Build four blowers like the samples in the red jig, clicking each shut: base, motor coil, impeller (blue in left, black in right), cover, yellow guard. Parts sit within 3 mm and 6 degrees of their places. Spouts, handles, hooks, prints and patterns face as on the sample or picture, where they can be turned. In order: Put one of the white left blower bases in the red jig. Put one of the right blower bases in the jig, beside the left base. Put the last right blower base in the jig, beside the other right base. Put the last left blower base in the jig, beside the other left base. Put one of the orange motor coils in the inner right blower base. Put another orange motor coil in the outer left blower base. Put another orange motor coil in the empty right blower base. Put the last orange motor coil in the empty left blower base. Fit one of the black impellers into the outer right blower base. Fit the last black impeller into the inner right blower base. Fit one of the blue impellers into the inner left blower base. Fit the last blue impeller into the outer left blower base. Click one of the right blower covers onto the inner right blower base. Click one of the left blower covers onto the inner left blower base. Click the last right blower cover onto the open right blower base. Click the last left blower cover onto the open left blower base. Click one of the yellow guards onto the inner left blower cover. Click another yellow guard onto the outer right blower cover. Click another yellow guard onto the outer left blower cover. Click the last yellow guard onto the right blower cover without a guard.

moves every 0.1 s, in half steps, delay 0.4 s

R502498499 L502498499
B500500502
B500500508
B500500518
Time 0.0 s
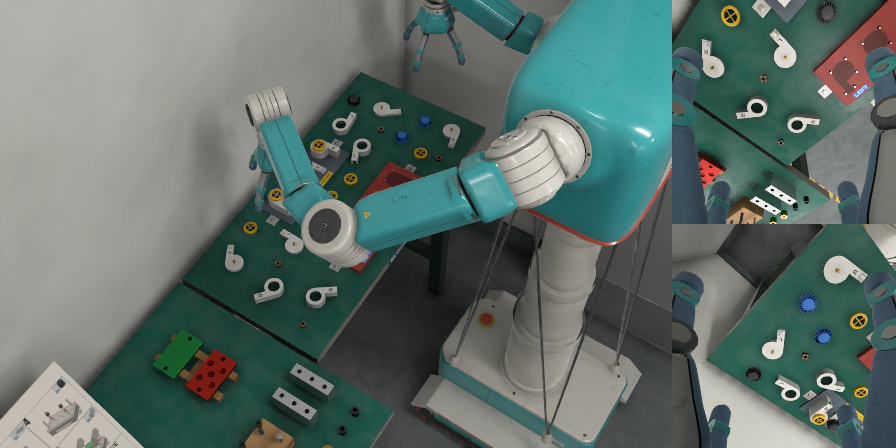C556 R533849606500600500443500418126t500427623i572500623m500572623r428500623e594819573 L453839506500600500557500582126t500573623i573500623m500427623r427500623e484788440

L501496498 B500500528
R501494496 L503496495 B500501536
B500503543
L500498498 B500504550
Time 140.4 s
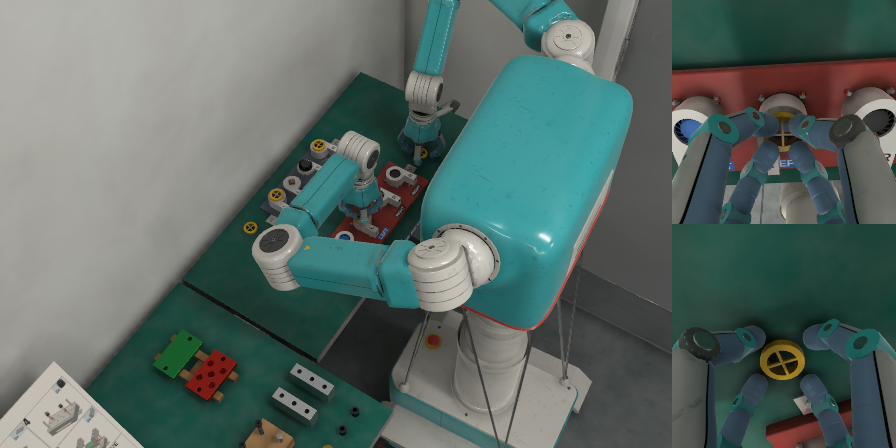C556 R526898570500600500475500403040t500474623i527500623m500527623r473500623e549793615 L491888520500600501485499599015t500514623i515500623m500486622r486500622e456830456

Rr499500500 L500476500
hold
hold
hold
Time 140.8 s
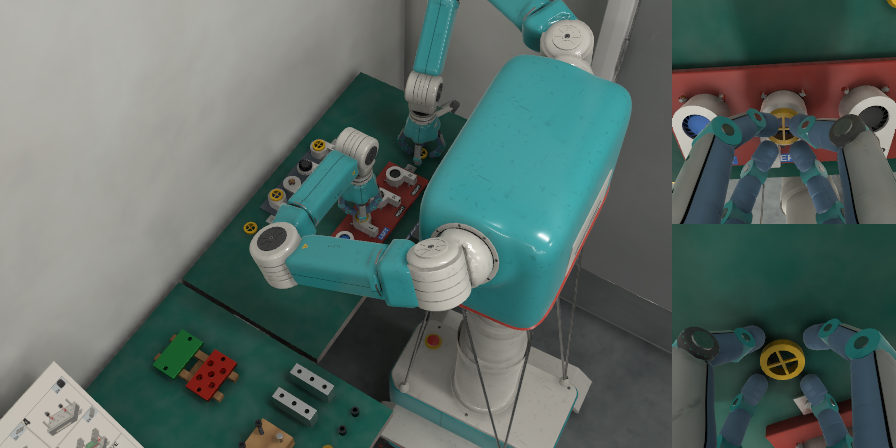C556 R526898570500600500475500403040t500473623i527500623m500527623r474500623e549793615 L491885520500600500485500599016t500514623i514500624m500485624r485500624e455828456

R500500500t500504500i495500500m500495500r504500500 L490498499500492500500t500508500i508500499m500492500r492500500
L476498499500482500500t500513500i513500499m500487500r487500500
Rt500505500i495500500m500495500r505500500 L451498499500468500500i512500500
Rm500498500r502500500 L428498497500456500500
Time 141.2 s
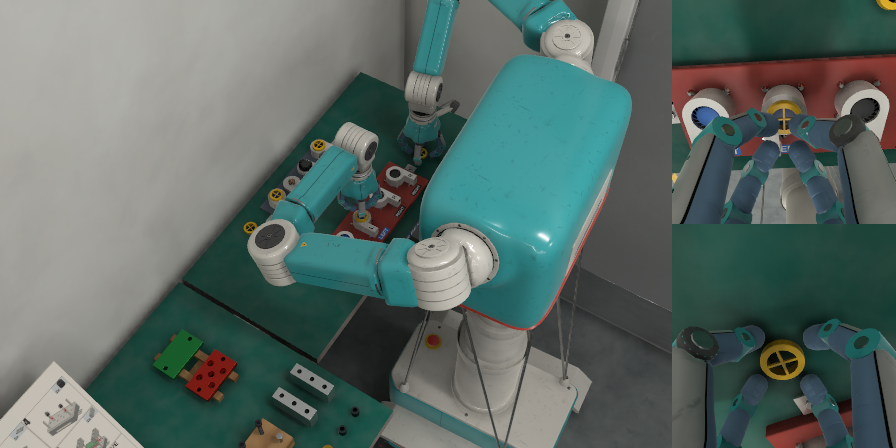C556 R526898570500600500475500403040t500473623i527500623m500527623r473500623e549793615 L491882520500600500485500599015t500514623i514500624m500486623r486500623e455826456

R501500502t500503499i495500498m500495498r504500498 L407496497500442500500
Rt500503499i495500498m500495498r504500498 L391496498500430500500
Rr504500499 L384498498500426500500
R499496498 L384500498500426500500
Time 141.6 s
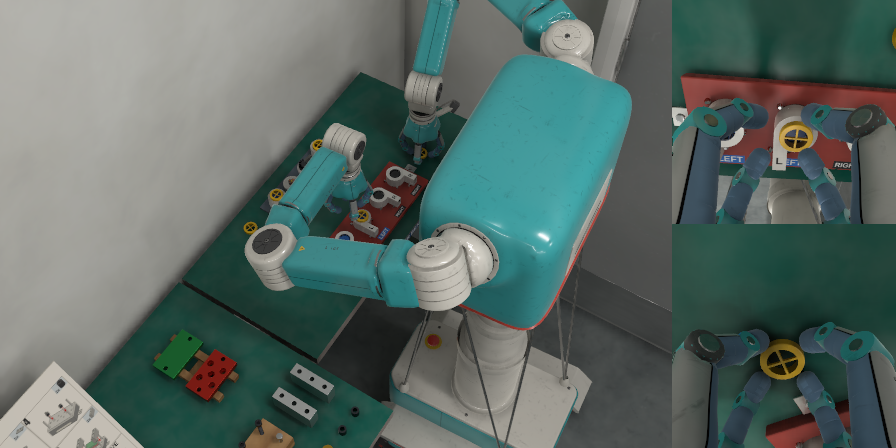C556 R526898570500600500475500403032t500478623i523500623m500523623r477500623e549793615 L483882520500600500467500595037t500526623i525500623m500475623r475500623e454826454

R496488493 L382504496500424500500
R490478485500498500500 L387510495501426502500
R481458472500496500500 L401522496501436502500
R469440460500494500500 L421532497500450500500
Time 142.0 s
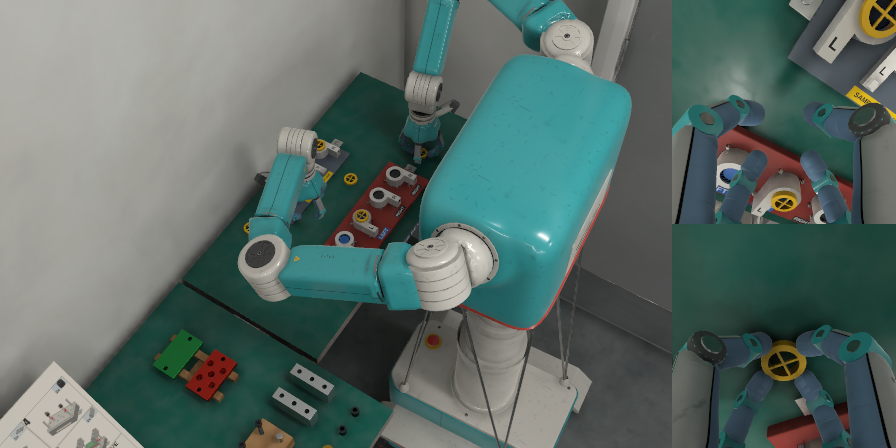C556 R526898570500600500475500403028t500479622i521500622m500520622r479500622e549793615 L458882520501600500424500565040t500527623i527500623m500473623r473500623e452825448

R460436447500492500500 L446528497498464501500
R455442439500492500500 L466516499499478503500
R458464444500494500500 L484506498501490502500
R464488452500494500500
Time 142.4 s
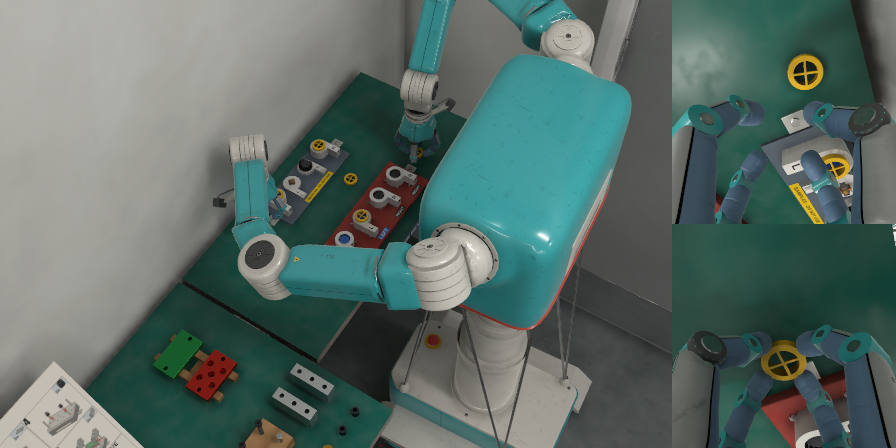C556 R522891566500600500477500403028t500479623i521500622m500520622r479500622e547789613 L435886519501600500402501519040t500527623i527500623m500473623r473500623e452825448

R478502467
R488504482500498500500
R495502492
hold
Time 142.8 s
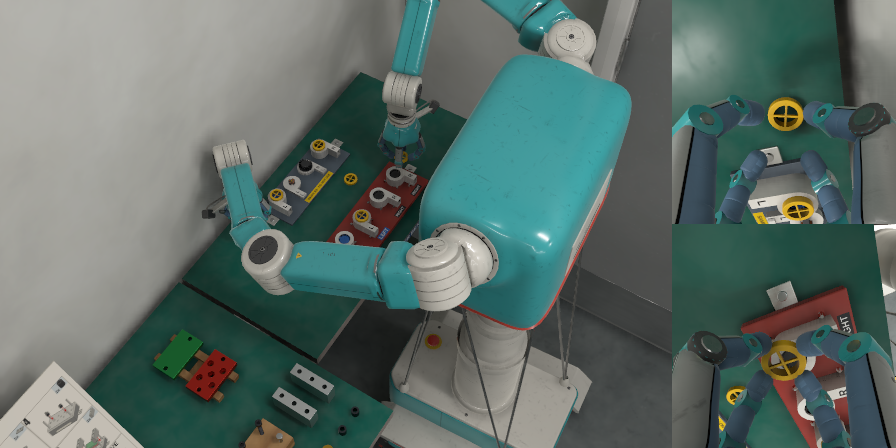C556 R513882554500600500482500402028t500479623i521500622m500520622r479500622e539783605 L428890519500600500400500504040t500527623i527500623m500473623r473500623e453826451

hold
hold
R502502499
R502506499500502500500e495502492
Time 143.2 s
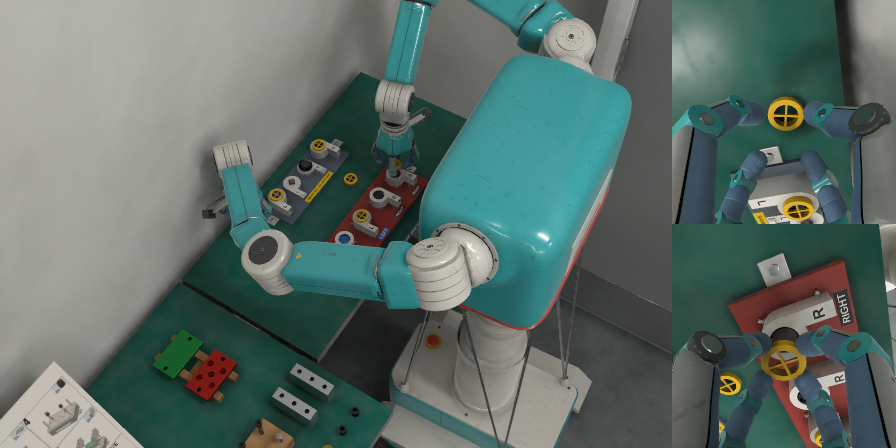C556 R510883551500600500484500401028t500479623i521500622m500520622r479500622e534785601 L428890519500600500400500505040t500527623i527500623m500473623r473500623e453826451

R501514497
R501518497501502502500
R502516499
R502514499
R502512499
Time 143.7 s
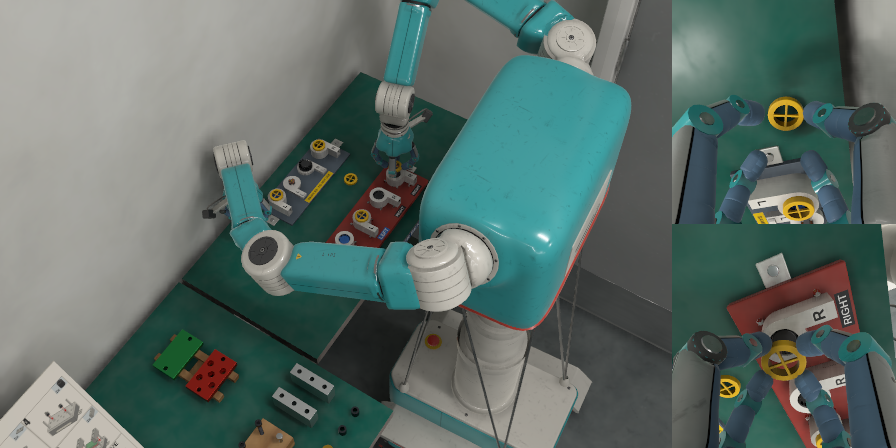C556 R510884550500600500483500402028t500479623i521500622m500520622r479500622e534785600 L429890519500600500400500505040t500527623i527500623m500473623r473500623e453827451

R502508499
hold
hold
R502500499i499500500m500498499
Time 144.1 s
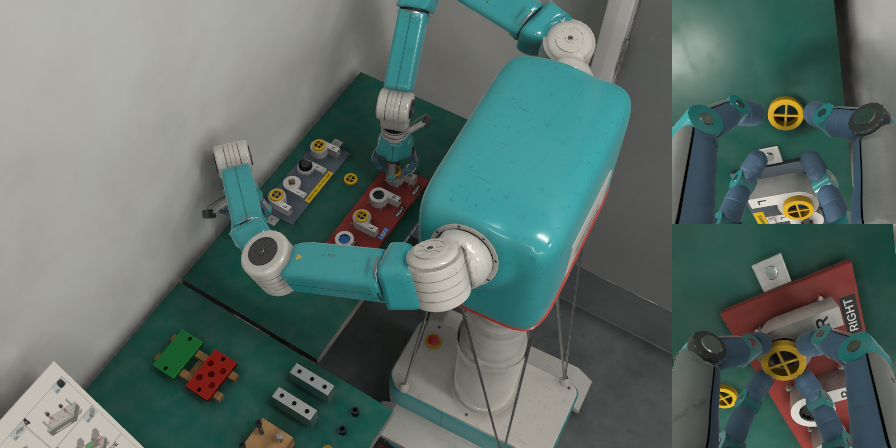C556 R509889550500600501482500402028t500479623i521500622m500520622r479500622e532788600 L428890519500600500400500505040t500527623i527500623m500473623r473500623e453827451

Rt500501500m500499500r501500500
R502496499t500499500i501500500m500501500r499500500
R502490499t500498500i502500500m500502500r498500500
R500480500
R500476500
R502484499t500499500m500501500r499500500
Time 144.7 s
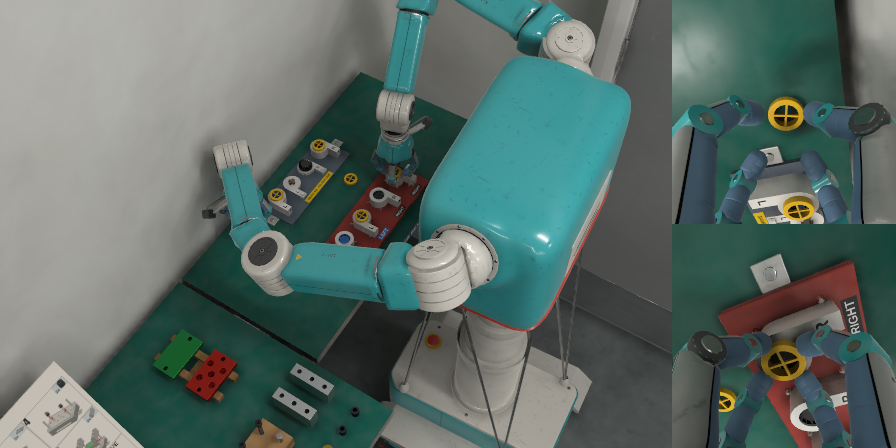C556 R510889550500600501482500402028t500479623i520500622m500521622r479500623e532789600 L428890519500600500400500505040t500527623i527500623m500473623r473500623e453827451

Ri501500501
Rt500499500i502500501m500501500r499500500
Rm500501501
Rt500503501i497500501m500497501r503500501
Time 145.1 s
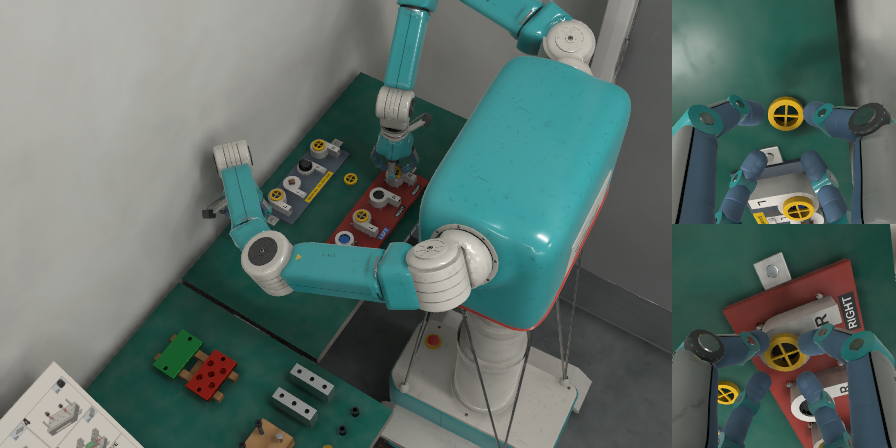C556 R509886550500600501482500402032t500477623i522500622m500522622r477500623e533786600 L429890519500600500400500505040t500527623i527500623m500473623r473500623e453827451

Rt500506500i495500500m500495500r505500500
Rt500503499i495500498m500496498r504500498
Rt500503500i497500500m500497500r503500500
R502500499t500504500i496500500m500496500r504500500
Ri497500501m500497501r503500501
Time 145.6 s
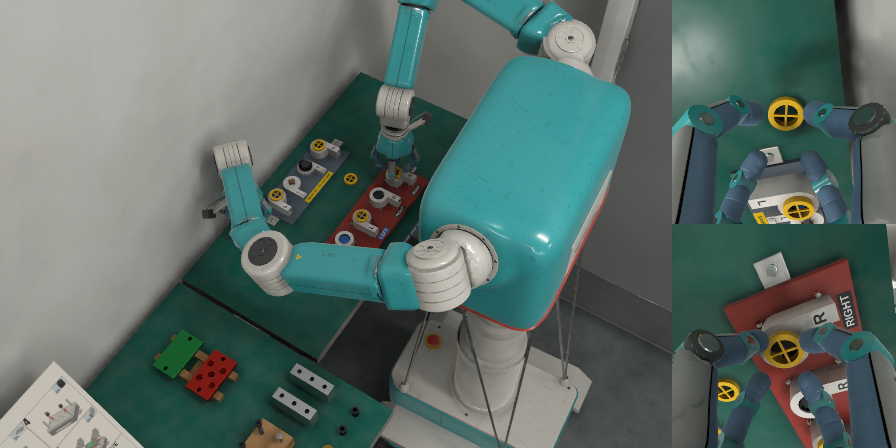C556 R509886550500600501482500402031t500478623i522500623m500522623r478500623e533786600 L428890519500600500400500505040t500527623i527500623m500473623r473500623e453827451

Rt500503500i496500500m500496500r504500500
Rt500503499i496500498m500496498r504500498
Rt500501500i498500500m500498500r502500500
R502500499t500502499i497500499m500496499r503500499 L500504500
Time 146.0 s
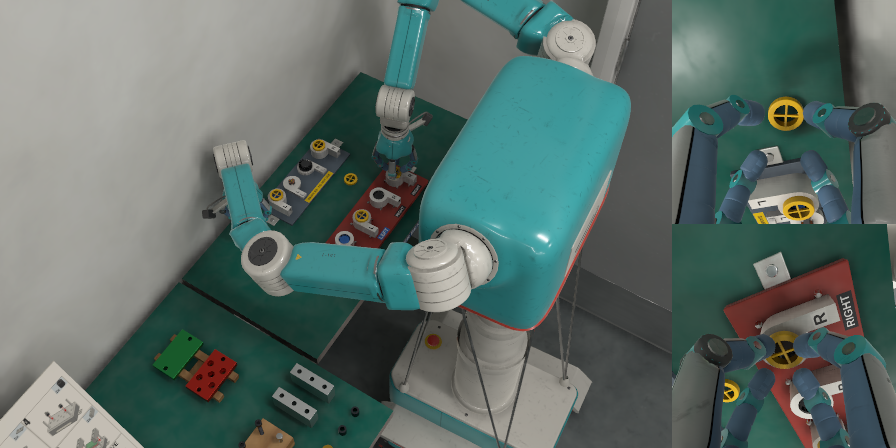C556 R509886550500600501482500402021t500483623i518500623m500518623r482500623e533786600 L428890519500600500400500505040t500527623i527500623m500473623r473500623e453827451

R502502499m500497499 L501512502
R503506501t500501500i499500500m500499500r501500500 L501518502
R503510501t500501500i498500499m500499499r502500499 L501522502
R502514499t500498501i502500501m500502501r498500501 L500524500
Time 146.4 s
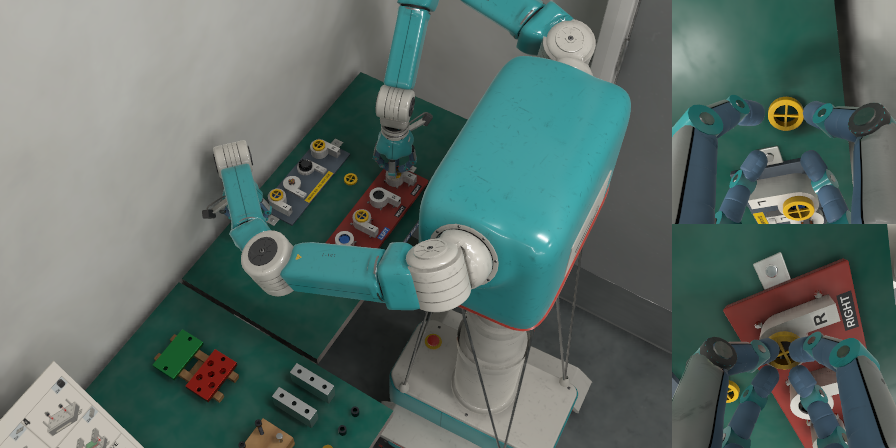C556 R509886550500600501482500402015t500486623i514500622m500514622r486500622e533787600 L428890519500600500400500505040t500527623i527500623m500473623r473500623e453827451

R502518499 L502522499
R503522501t500498501r498500501 L500516500
R503526501t500501500i499500500m500499500r501500500 L500510500
R503526501
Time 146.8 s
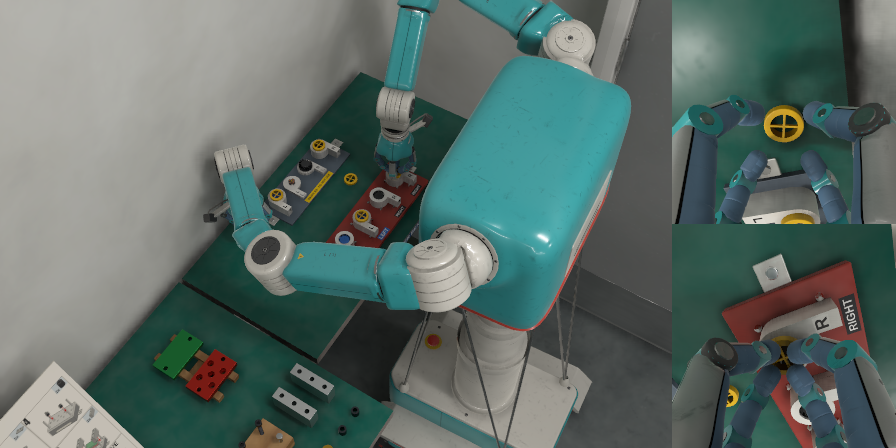C556 R510888550500600501482501402011t500487622i512500622m500512622r488500622e533788600 L428895519500600500400500505040t500527623i527500623m500473623r473500623e454829452

R501524502
R500514500
R500504500
R500492500
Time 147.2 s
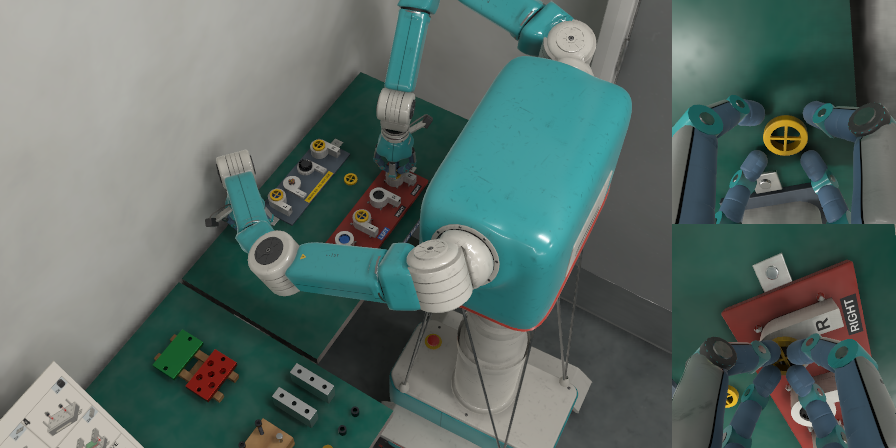C556 R509888550499600501482501402011t500487621i512500621m500512621r488500621e533788600 L429898519500600500400500505040t500527623i527500623m500473623r473500623e455831453

R499482498
R499470498t500498502i503500502m500503502r497500502
R500464500
R500476500t500498501r498500501
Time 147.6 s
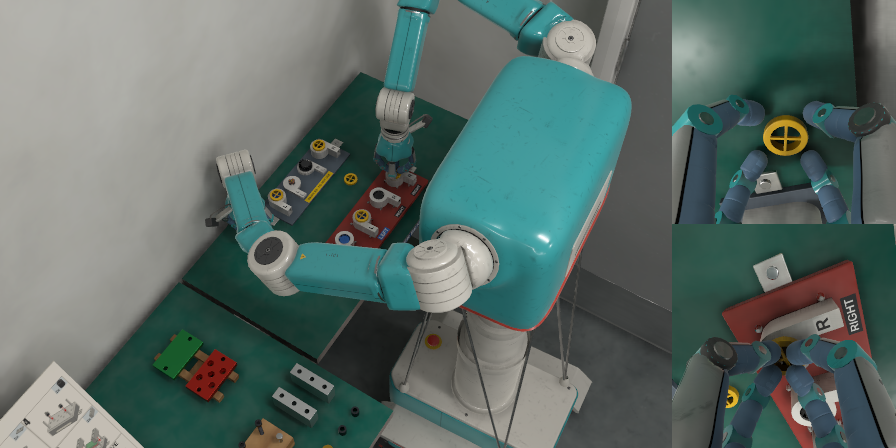C556 R509888551500600501482501402010t500488621i512500621m500511621r488500621e533788600 L429898519500600500400500505040t500527623i527500623m500473623r473500623e455831453

R502490499
hold
hold
R488498500500498500500t500495500i506500500m500506500r494500500 Lt500495500i495500500m500505500r505500500
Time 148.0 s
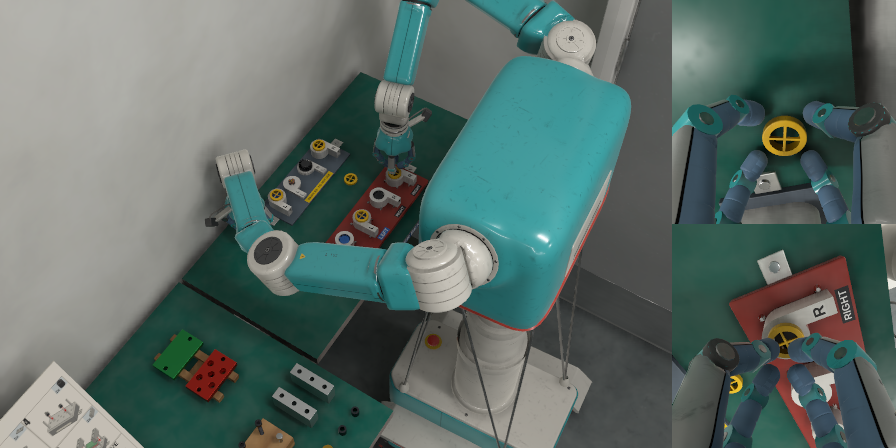C556 R509882550500600501482500402014t500486623i514500623m500513623r486500623e534785601 L428898519500600500400500505040t500527623i527500623m500473623r473500623e455831453

R472498501500496500500t500488500i513500500m500513500r487500500
R447504504500494500500t500489500 Lt500495500i495500500m500505500r505500500
R424512505500490500500i508500500 Lt500499499i498500499m500502499r502500499
R412524505500488500500 Lt500497499i495500499m500505499r505500499
R415532506501488502500 Lt500497499
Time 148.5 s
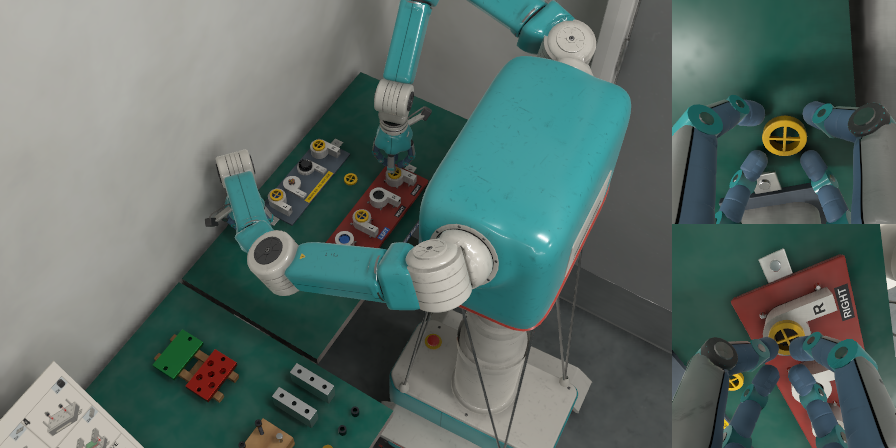C556 R508882550500600500483500402017t500484623i515500623m500515623r485500623e534784601 L428898519500600500400500505038t500526623i526500623m500474623r474500623e455831453

R438528505501492502500
R463516503501496502500 L504496499m500503499r503500499
R484506501 L514490496500498500500
R497500499 L528478491500496500500
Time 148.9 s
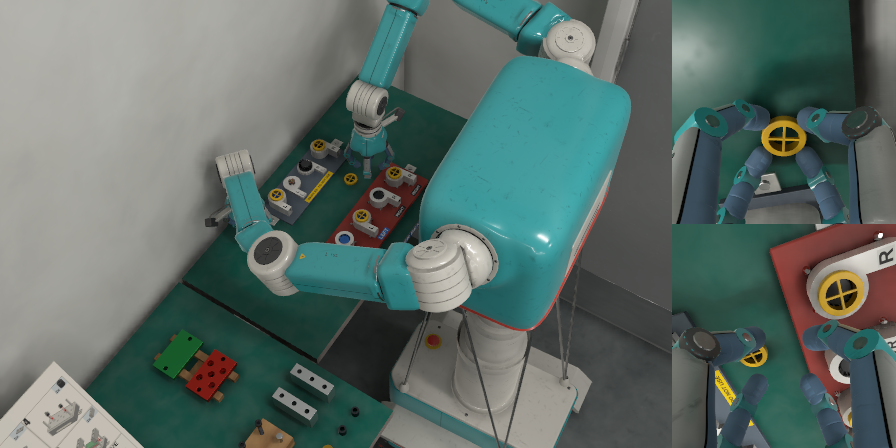C556 R493885552500600500489500401039t500474623i526500623m500526623r474500623e530790597 L428899519500600500400500505029t500521623i522500622m500479623r479500623e455831453

L553458486500492500500
R503498501500500500500 L581442481500488500500
L604442472500484500500
L621452469500482500500
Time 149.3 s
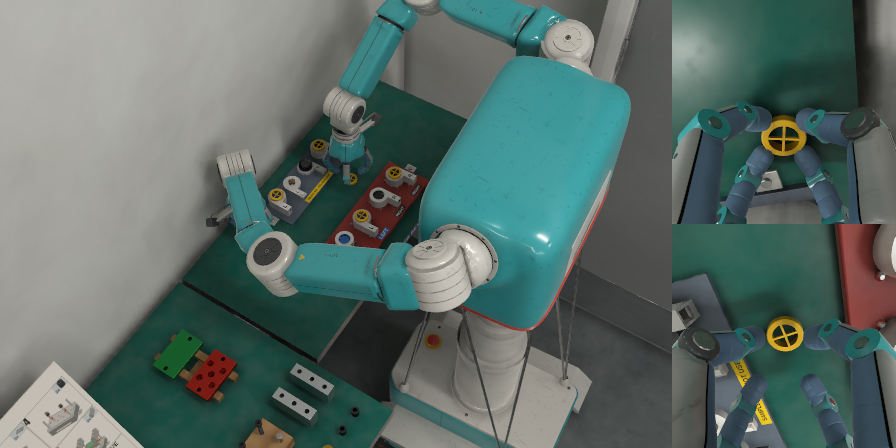C556 R483890552500600501494501400040t500473623i527500623m500527623r473500623e526796593 L429898519500600500400500504027t500520623i521500623m500480623r480500623e455831452

L628470469499480498500
L626484470499480498500
L611494472499482498500
L592498476499486498500
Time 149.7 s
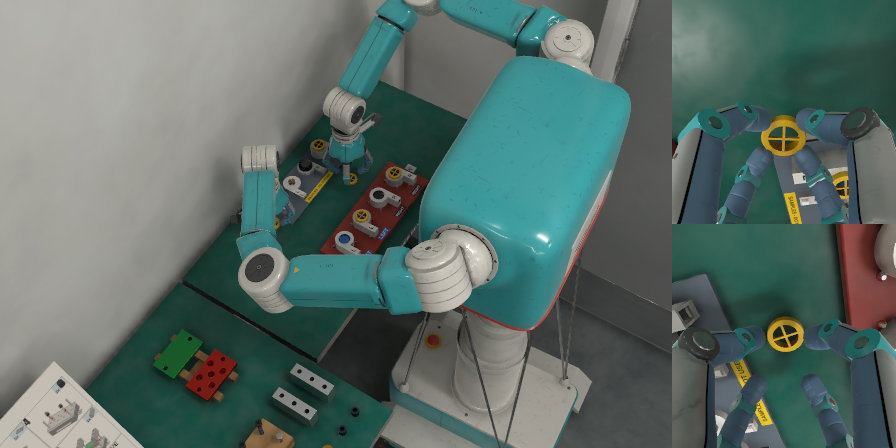C556 R483890552500600501494501400040t500473623i527500623m500527623r473500623e526796593 L446888515500600500400500495027t500520623i521500623m500480623r480500623e451829442

L566498483499490498500
L539498491500494500500
L518498495
L506498498
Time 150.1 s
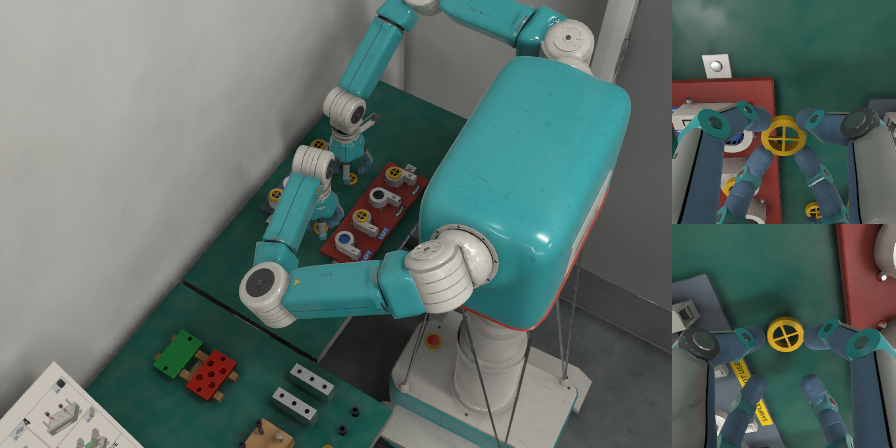C556 R483890552500600501494501400040t500473623i527500623m500527623r473500623e526796593 L472884508499600500402500481027t500520623i521500623m500480623r480500623e452833438

hold
hold
L502500499
L503506501
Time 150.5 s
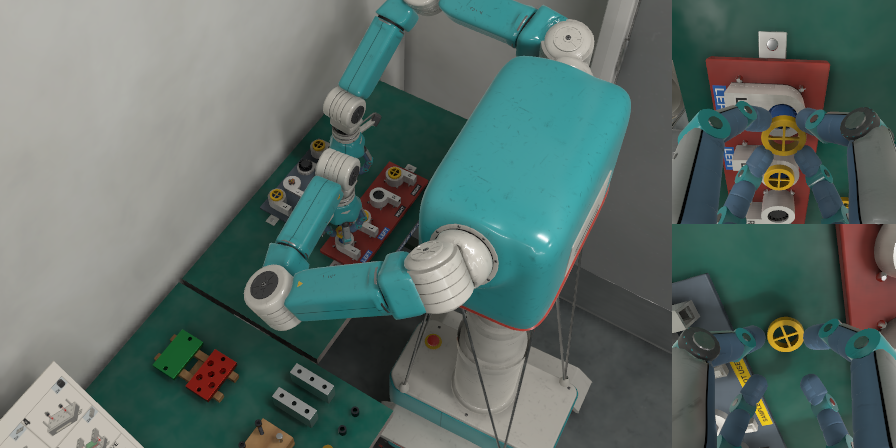C556 R483890552500600501494501400040t500473623i527500623m500527623r473500623e526796593 L481884505500600500403500476027t500520623i521500623m500480623r480500623e454836438

L503512501500502500500
L503516501
L500514500
L500512500
L502510499
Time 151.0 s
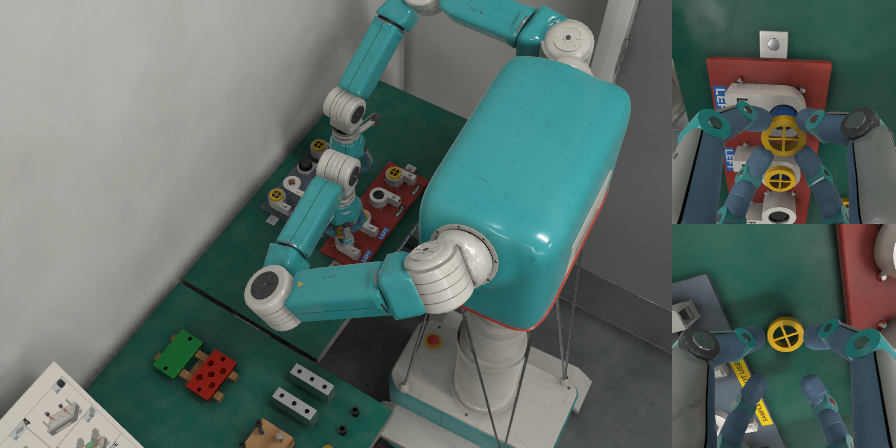C556 R483890552500600501494501400040t500473623i527500623m500527623r473500623e526796593 L482885506500600500403500476027t500520623i521500623m500480623r480500623e454837439

L502508499
hold
hold
hold
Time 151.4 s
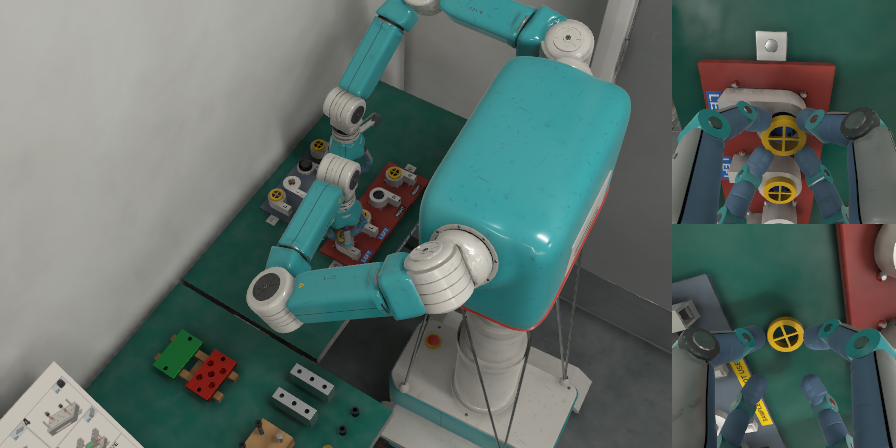C556 R483890552500600501494501400040t500473623i527500623m500527623r473500623e526796593 L482889506500600500403500477027t500520623i521500623m500480623r480500623e455839438

L502498499t500499499i499500499m500501499r501500499
Lt500501500i499500500m500501500r500500501
L502494499t500502500i502500500m500498500r498500500
L502488499
L502482499
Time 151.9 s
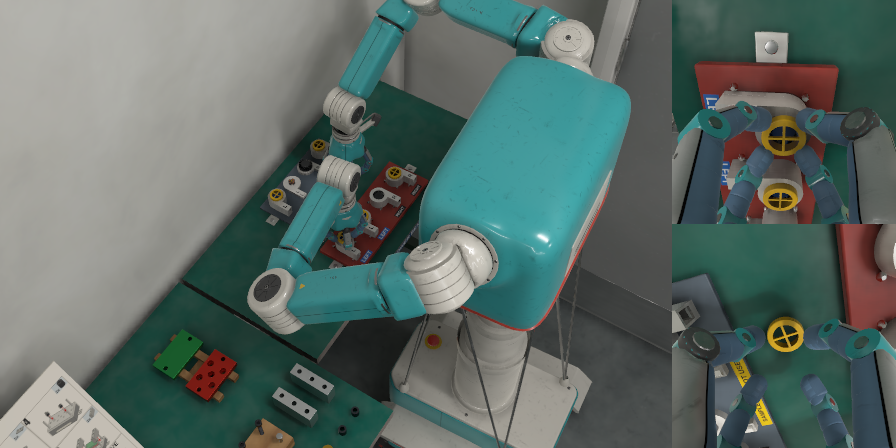C556 R483890552500600501494501400040t500473623i527500623m500527623r473500623e526796593 L482890506500600500403500477027t500521623i521500623m500480623r480500623e455839438

L502478499m500499500r499500500
L502484499t500501500i501500500m500499500r499500500
Lr499500500
hold
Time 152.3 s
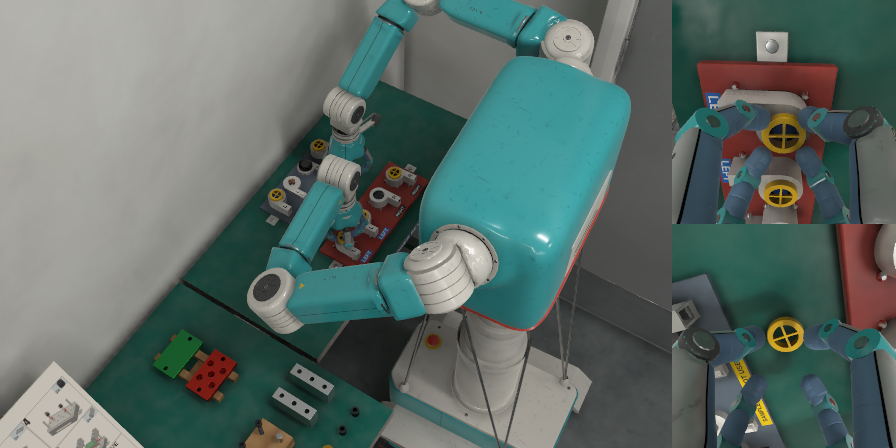C556 R483890552500600501494501400040t500473623i527500623m500527623r473500623e526796593 L482888506500600500403500477031t500522623i522500623m500478623r478500623e455839438

hold
Lt500493500i496500500m500504500r504500500
Lt500491500
L500500500t500496500i496500500m500504500r504500500
Lt500496500i496500500m500504500r504500500
Li496500500m500504500r504500500
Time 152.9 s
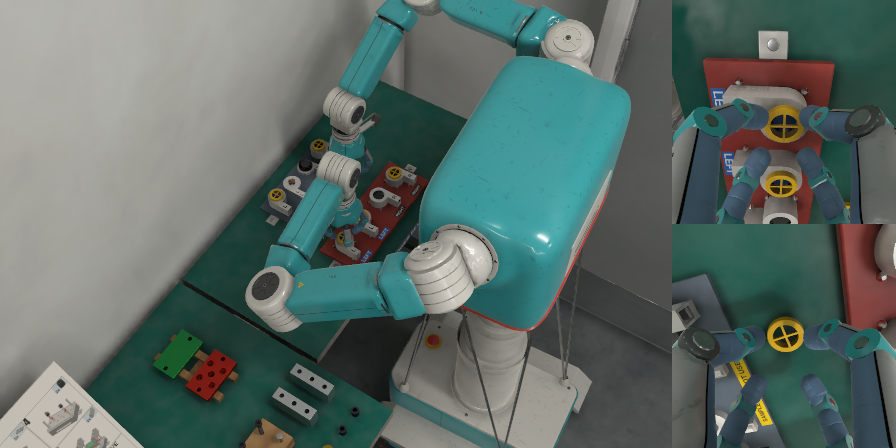C556 R483890552500600501494501400040t500473623i527500623m500527623r473500623e526796593 L482886506500600500403500477033t500523623i523500623m500477623r477500623e454837438

Li496500500m500504500r504500500
Lt500498499i496500498m500504498r504500498
R502498499 L502498499t500500501i498500500m500502500r502500500
R504504499 L502500499t500498499i497500499m500503499r503500499
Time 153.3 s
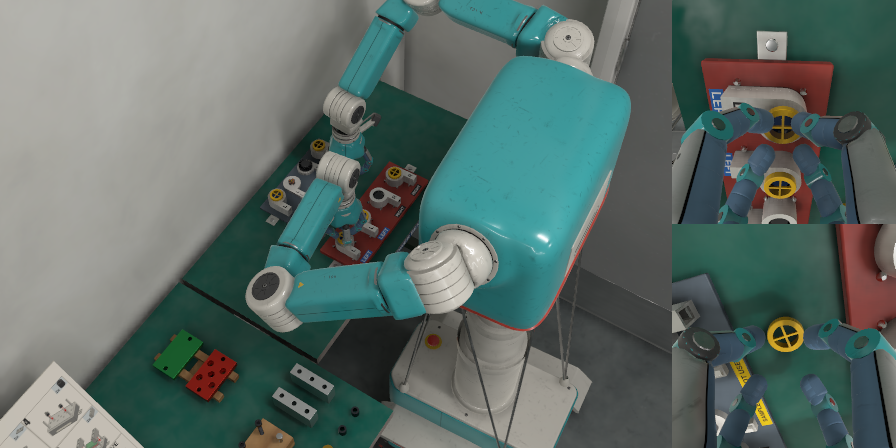C556 R483890552500600501494501400040t500473623i527500623m500527623r473500623e526796593 L482886506500600500403500477020t500516623i518500623m500482623r482500623e454838438

R504512499 L502504499
R504518499500502500500e497506495 L502508499t500501500i500500501m500500501r500500501
R504522499 L502510499
R503522498 L502512499
R503522501 L502518496
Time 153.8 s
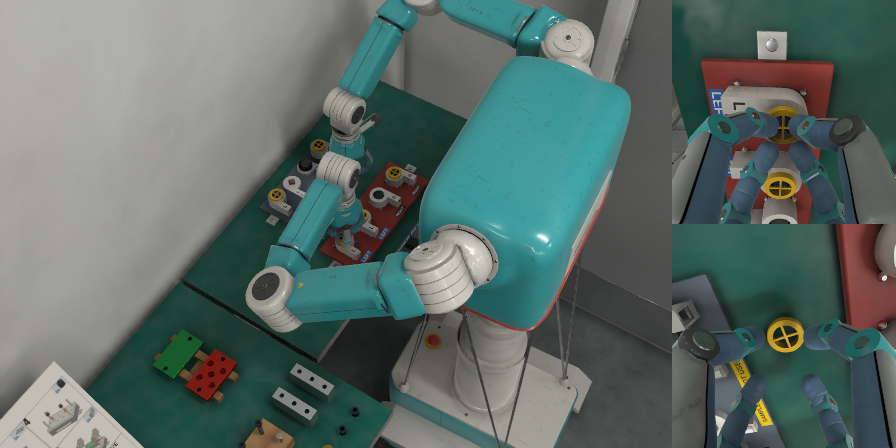C556 R483890552500600501494501400040t500473623i527500623m500527623r473500623e526796593 L482887506500600500403500477014t500514623i514500622m500486622r486500622e454838438

R500516500 L502522496m500498501r498500501
R500510500 L499526496t500502501
Li502500501
L499524496t500502502i502500502
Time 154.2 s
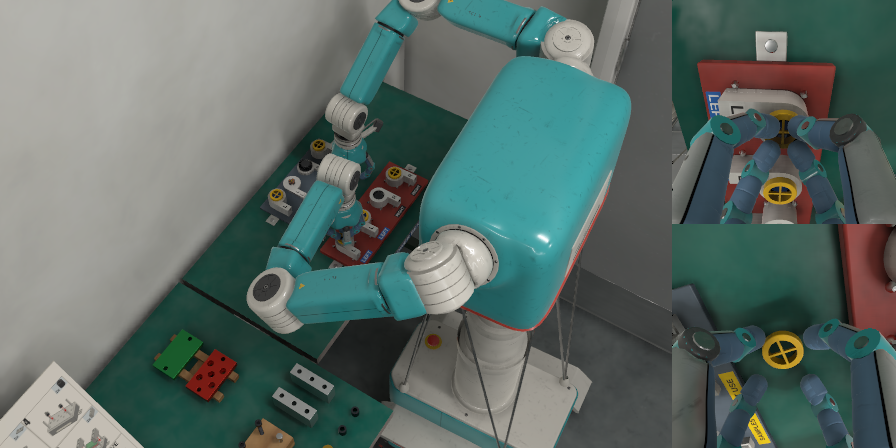C556 R484895552500600501493501400040t500473623i527500623m500527623r473500623e526799592 L482888506500600501403500477013t500513622i513500622m500487623r487500623e455838438

L498516497m500497502r497500502
L498504497t500503502
Rm500501500 L498494497
Rt500499500 L498482497i503500502m500497502
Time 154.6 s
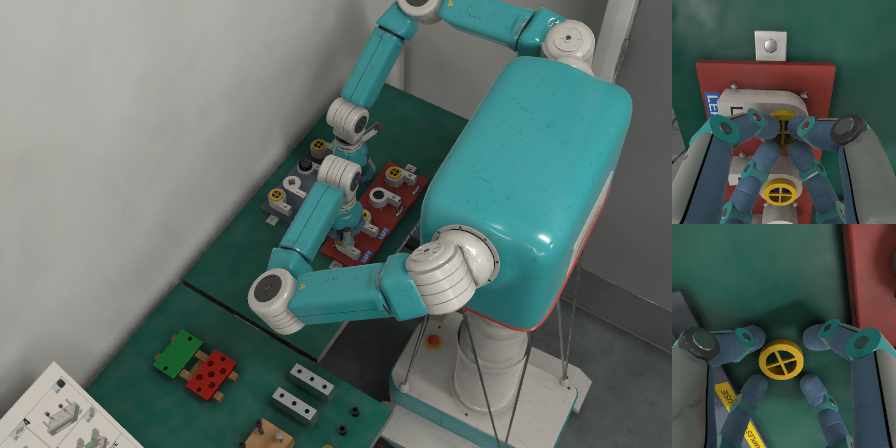C556 R484898552500600501493501400039t500474623i527500623m500526623r473500623e525801592 L482888506499600501403500477013t500513622i513500622m500487622r487500622e455839438

L502468499t500501500i502500501
R500502500 L503464501t500499499i500500499m500501499r500500499
Ri500500501m500501501 L500476500i499500499r501500499
hold
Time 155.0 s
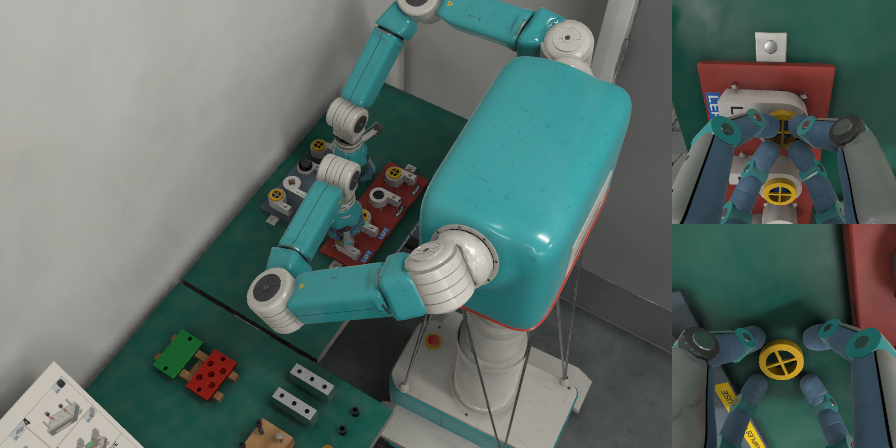C556 R484898553500600501493501400039t500474623i527500623m500526623r473500623e525801592 L481888506500600500403500477016t500515624i514500623m500485623r486500623e455838438

hold
hold
Rt500505500i495500500m500496500r504500500 L492490491
R500500500m500495500 L480478477
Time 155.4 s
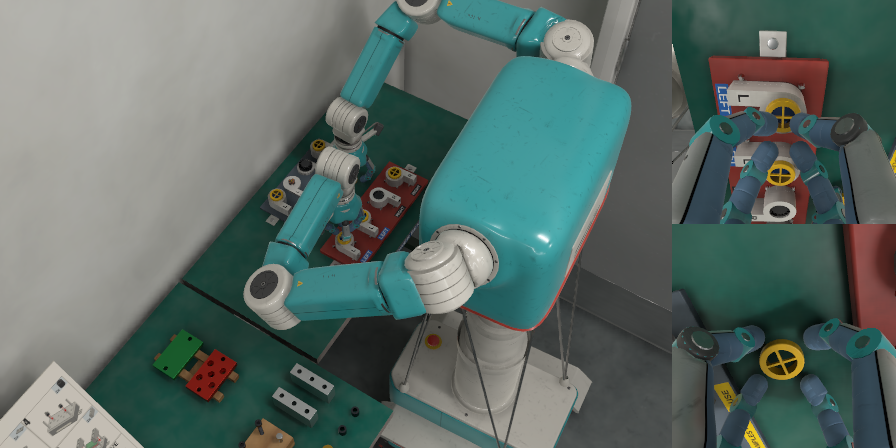C556 R484898553500600501493501400040t500473623i527500623m500526623r473500623e525801592 L481882505500600500403500477016t500515623i515500623m500485623r485500623e453836439

Rt500505500i495500500r505500500 L461462456
Rt500504500i495500500m500496500r504500500 L445450438
Rt500503499i495500499m500496499r504500499 L439452430
Rt500503499i495500499m500495499r504500499 L442464433
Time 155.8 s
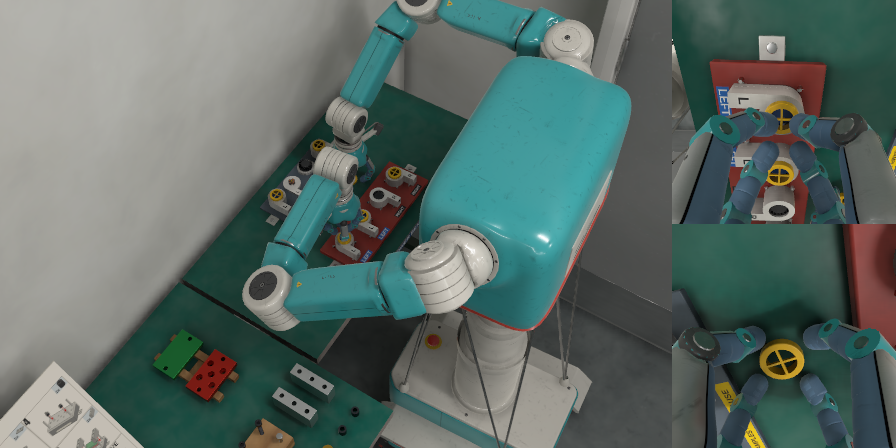C556 R484898552500600500493500400037t500475623i526500623m500525623r475500623e525801592 L480881504500600500403500477016t500515623i515500623m500486623r485500623e453835438

Rt500503499r504500499 L455480450
R503498501m500496499 L473490470
R510490493500502500500 L488496486
R520478482
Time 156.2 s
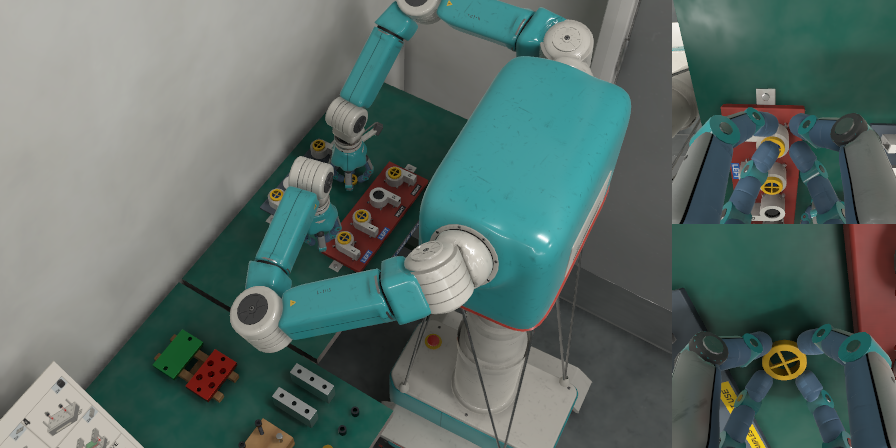C556 R484898552500600501493501400028t500480623i521500623m500521623r479500623e525801592 L468872491500600500403500477016t500515623i515500623m500486623r485500623e450828423

R534458464500504500500
R549442446500508500500
R555442442500508500500e497450488
R554450443500508500500e494452480
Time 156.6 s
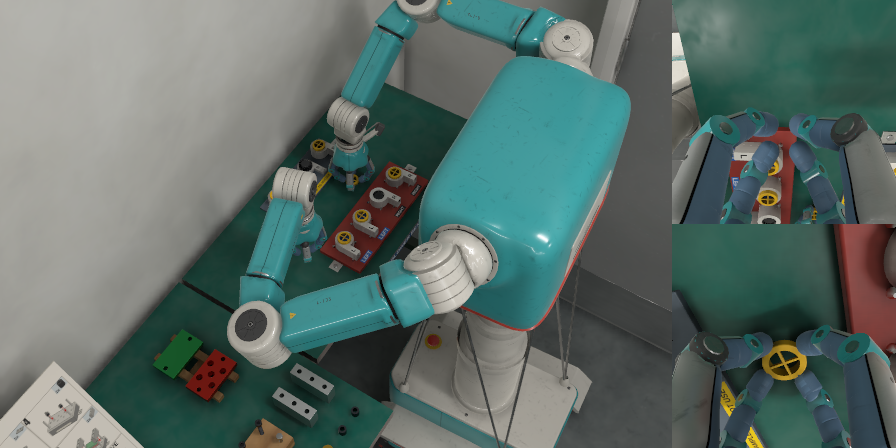C556 R485897551500600500492500400027t500480623i521500623m500521623r480500623e526800592 L462870485500600500403500477016t500515623i515500623m500486623r485500623e450824414

R541468456500506500500
R527484472500504500500
R512492490
hold
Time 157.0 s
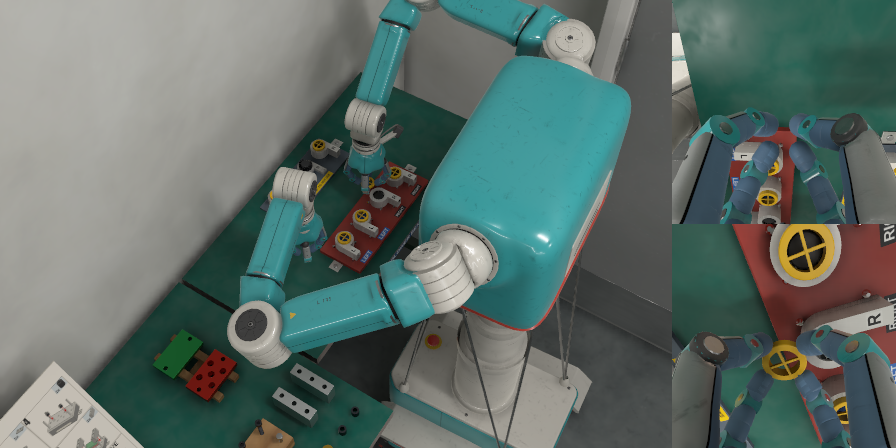C556 R495886540500600501487501401027t500480623i521500623m500521623r480500623e525791591 L462870485500600500403500477016t500515623i515500623m500486623r485500623e450824414

R502498499
hold
hold
R500502500500502500500
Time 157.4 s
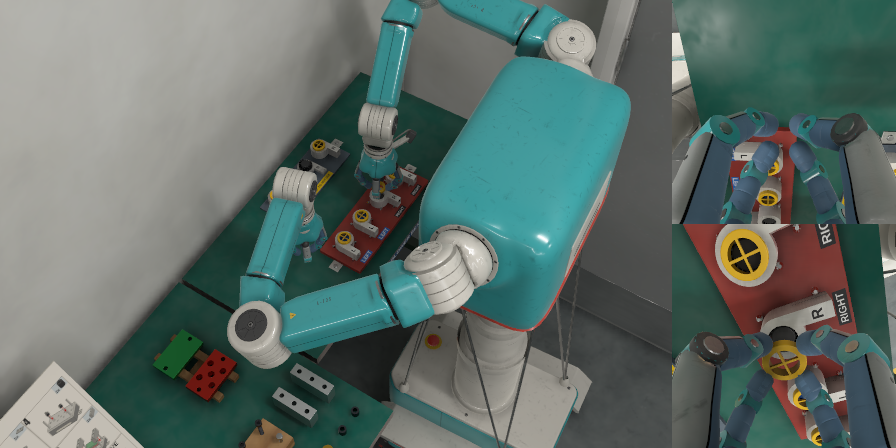C556 R500883535499600501484501401027t500480623i521500623m500521623r480500623e524787588 L463870485500600500403500477016t500515623i515500623m500486623r485500623e450825414

R500508500500504500500
R500514500500506500500
R502518499500506500500
R502518499
R502516499
R502512499
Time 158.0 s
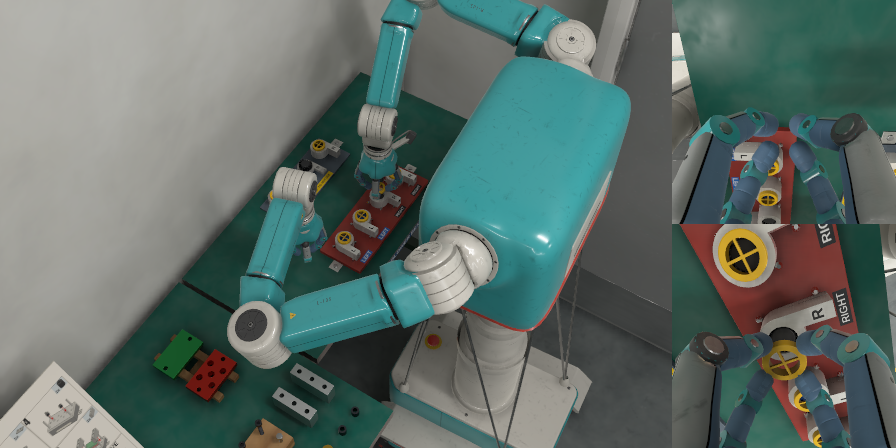C556 R500884535500600501483501401027t500480623i521500623m500521623r480500623e524788588 L462870485500600500403500477016t500515623i515500623m500486623r485500623e450825414

R502506499
R500502500
hold
hold
